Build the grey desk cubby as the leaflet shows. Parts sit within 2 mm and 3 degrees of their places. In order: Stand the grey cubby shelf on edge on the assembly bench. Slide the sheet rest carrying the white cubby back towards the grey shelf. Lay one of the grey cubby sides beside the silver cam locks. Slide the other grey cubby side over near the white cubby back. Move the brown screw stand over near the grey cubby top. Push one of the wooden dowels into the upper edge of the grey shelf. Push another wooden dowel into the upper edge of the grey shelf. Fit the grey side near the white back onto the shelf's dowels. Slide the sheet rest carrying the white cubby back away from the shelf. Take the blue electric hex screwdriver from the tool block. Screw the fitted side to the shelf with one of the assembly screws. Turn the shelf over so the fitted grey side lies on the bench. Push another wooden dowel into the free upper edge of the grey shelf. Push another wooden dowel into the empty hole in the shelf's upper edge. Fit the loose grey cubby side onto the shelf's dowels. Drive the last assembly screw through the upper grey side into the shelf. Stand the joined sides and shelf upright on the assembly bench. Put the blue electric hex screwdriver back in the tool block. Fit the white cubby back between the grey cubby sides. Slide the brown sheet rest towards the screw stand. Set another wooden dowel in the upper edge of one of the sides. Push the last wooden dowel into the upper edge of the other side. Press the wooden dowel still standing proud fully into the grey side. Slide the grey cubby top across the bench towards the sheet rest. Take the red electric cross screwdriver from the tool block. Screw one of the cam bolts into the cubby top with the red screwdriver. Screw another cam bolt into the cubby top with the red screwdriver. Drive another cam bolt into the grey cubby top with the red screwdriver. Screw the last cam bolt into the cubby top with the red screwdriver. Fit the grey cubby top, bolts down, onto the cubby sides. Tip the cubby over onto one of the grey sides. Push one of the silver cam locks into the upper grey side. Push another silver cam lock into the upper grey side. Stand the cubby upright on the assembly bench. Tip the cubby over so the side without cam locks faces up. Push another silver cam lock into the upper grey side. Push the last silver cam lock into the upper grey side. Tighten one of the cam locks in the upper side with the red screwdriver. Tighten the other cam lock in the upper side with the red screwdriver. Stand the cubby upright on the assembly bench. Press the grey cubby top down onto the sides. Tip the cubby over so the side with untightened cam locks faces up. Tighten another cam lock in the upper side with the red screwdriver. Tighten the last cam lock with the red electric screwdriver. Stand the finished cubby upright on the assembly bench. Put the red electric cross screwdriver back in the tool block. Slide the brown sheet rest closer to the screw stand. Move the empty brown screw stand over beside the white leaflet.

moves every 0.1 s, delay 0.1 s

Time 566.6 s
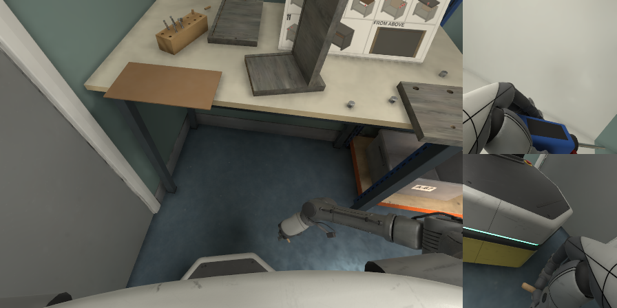C556 R559738304500600500405500467000t518542623i520559624m507548570r489545562e618622273 L492455400443559557493565425035t514476633i523425636m507425636r487433632e459470294 E495556

R500479500e498480501 L499478498t514441465e501481502
R500478500e498479501 L499478498t514441465e502481502
R499476499e499478501 L499477498t514441465e503480502
R499477499e498479501 L499477498t514441465e502480501
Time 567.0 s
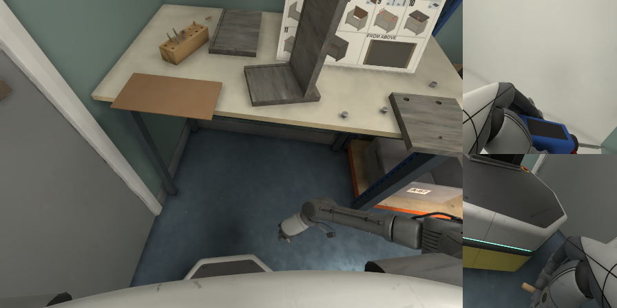C556 R559738304500600500405500467000t518542623i520559624m507548570r489545562e618622273 L492455399443559557493565425035t514476633i523425636m507425636r487433632e459470294 E495556

R500477499e499479500 L498475498t514441465e503480501
R500478500e498480501 L498477498t514441465e502480501
R500479500e498480501 L499478497t514441465e501480502
R499481500e496481501 L499481497t514441465e500480502
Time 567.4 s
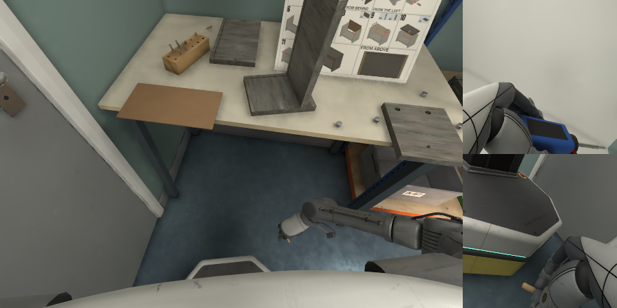C556 R559738304500600500405500467000t518542623i520559624m507548570r489545562e618622273 L492455400443559557493565425035t514476633i523425636m507425636r487433632e459470294 E495556

R500484499e495483501 L498484498t514441465e499482502
R500488499e496488501 L498488498t514441465e501488502
Re498494501 L499493498t514441465e502495502
R499497500 Lt514441465
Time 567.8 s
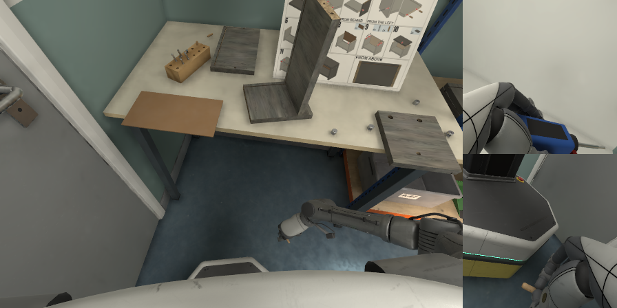C556 R559740304500600500405500467000t518542623i520559624m507548570r489545562e616622273 L492457399443559557493566425035t514476633i523425636m507425636r487433632e458469295 E495556

Lt514441465
Lt514441465
Lt514441465
Lt514441465
R499497499 L498496498t514441465
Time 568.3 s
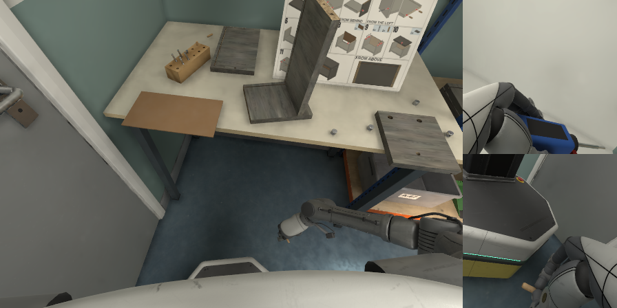C556 R559740304500600500405500467000t518542623i520559624m507548570r489545562e616622273 L492457399443559557493565425035t514476633i523425636m507425636r487433632e458469294 E495556

R499495499e499497500 L499494498t514441465m498523490e503498502
R500491499e499492500 L499490497t514441465e503494502
R500486500e498488501 L499485497t514441465e502489502
R500482500e499483501 L498481497t514441465m500522491r502506498e502485502
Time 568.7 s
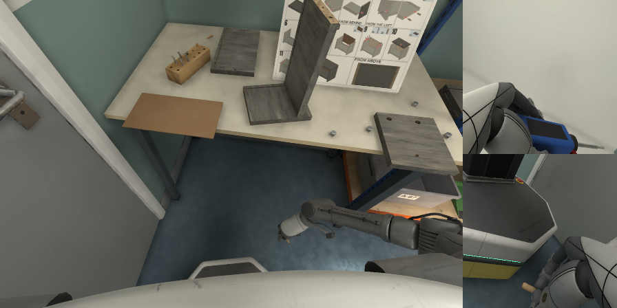C556 R559740303500600500405500467000t518542623i520559624m507548570r489545562e616622273 L492456399443559557493565425035t514476633i523425636m505425636r487433631e458470294 E495556

R499477500e499480501 L498477498t514441465r502505498e503482502
R500474499e501477501 L499474498t514441465e505481501
R500472499e502476500 L499472498t514441465r501506498e506480501
R500474499e501477501 L499473497t514441465e505480501
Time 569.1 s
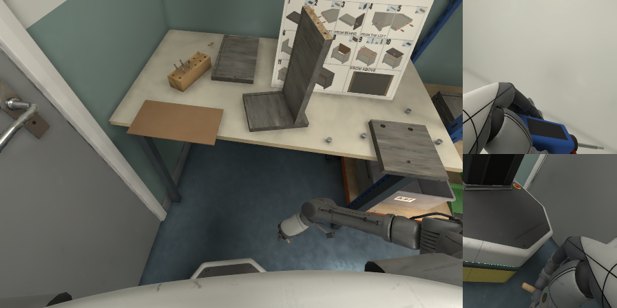C556 R559739304500600500406500467000t518542623i520559624m507548570r489545562e617623273 L492455399443559557493565425035t514476633i523425636m505425636r487433631e458470294 E495556

R499477499e499479501 L498476498e503481502
R499478500e498479501 L498477498e503481502
R500477500e499479501 L498477498e503481502
R500476499e500478501 L499476497e504480501
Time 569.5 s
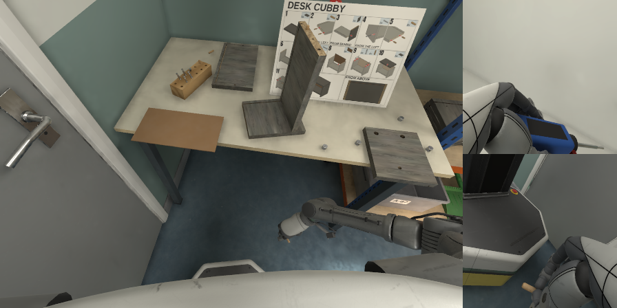C556 R558738304500600500405500467000t518542623i520559624m507548570r489545562e618622273 L492455399443559557493565425035t514476633i523425636m505425636r487433631e459470294 E495556

R500477499e499479501 L499477497e503480502
R499477499e498479501 L499476497e503480502
R499478499e497479501 L498477498e502480502
R499477499e498479501 L498476498e503480502
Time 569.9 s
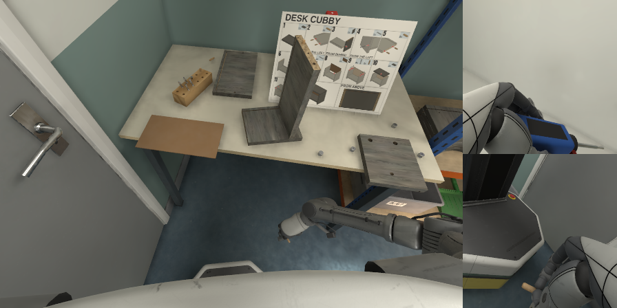C556 R558738303500600500405500467000t518542623i520559624m507548570r489545562e618622273 L492455399443559557493565425035t514476633i523425636m505425636r487433631e459470294 E495556

R500476500e499478501 L498476498e504480502
R500476500e499478501 L499476497e503481502
R500478499e498479501 L499477497e502480502
R499478499e498479501 L499477497e503480502
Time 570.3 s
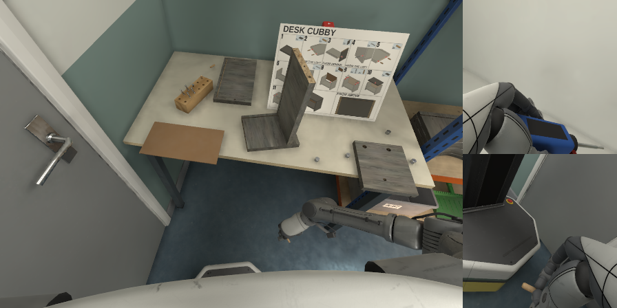C556 R558738304500600500405500467000t518542623i520559624m507548570r489545562e618622272 L492455399443559557493565425035t514476633i523425636m505425636r487433631e459470294 E495556

R499476499e499478501 L498476498e504480502
R499475500e500478501 L498475498e504480502
R500477499e498479501 L498477497e503480502
R500478499e498479501 L499477497e502480502
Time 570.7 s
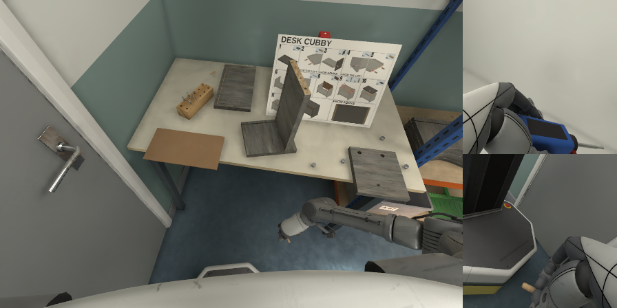C556 R558738304500600500405500467000t518542623i520559624m507548570r489545562e618622272 L492455399443559557493565425035t514476633i523425636m505425636r487433631e459470294 E495556

R499477499e498478501 L499476497e503480502
R499475499e499478501 L498475498e504480502
R499476499e499478501 L498476498e504480502
R500477499e498479502 L498477497e503480502
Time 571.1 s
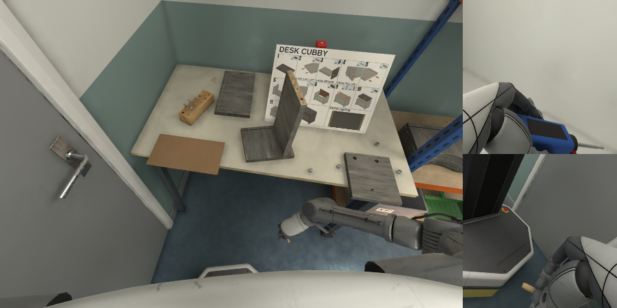C556 R558738303500600500405500467000t518542623i520559624m507548570r489545562e618622272 L492455399443559557493565425035t514476633i523425636m505425636r487433631e459470294 E495556

R500478500e498479502 L499477497e503480502
R499478499e498479502 L499477497e503481502
R499478499e498480501 L498477497e503481502
R499480499e497481501 L498480497e501481503
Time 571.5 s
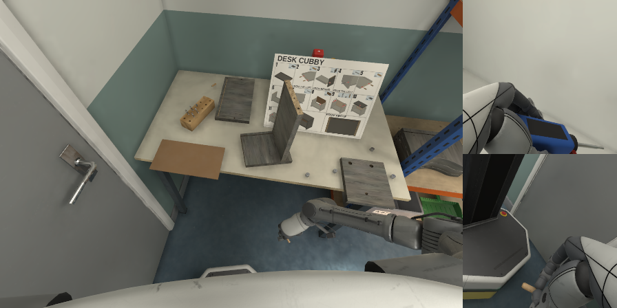C556 R558738303500600500405500467000t518542623i520559624m507548570r489545562e618622272 L492455399443559557493565425035t514476633i523425636m505425636r487433631e459470294 E495556

R500484499e494483502 L498483498e500481503
R499489499e495488502 L498489498e500488503
R499493499e497495501 L498493498e502495502
Le504502502
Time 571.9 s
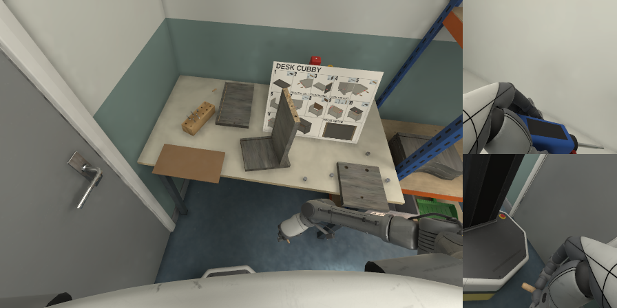C556 R558740303500600500405500467000t518542623i520559624m507548570r489545562e616622273 L492457399443559557493566425035t514476633i523425636m505425636r487433631e457469294 E495556

L500497497
hold
hold
hold
